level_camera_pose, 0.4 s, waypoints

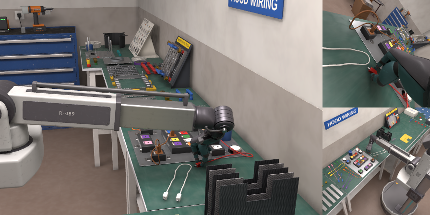R 141 663 1315, 8 100 5, -55 0 83, 0, tips 15 36 122, 16 62 122, 7 37 87, -9 31 78, -18 32 70. Base. Camera 678, 0 33 95, 100 0 0
R535666579508600505445500583000t500500500i500500500m500500500r500500500l500500500 B500500500

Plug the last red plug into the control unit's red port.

R535665579508600504451500587000t500505499i501495499m500498493r500498493l501499495
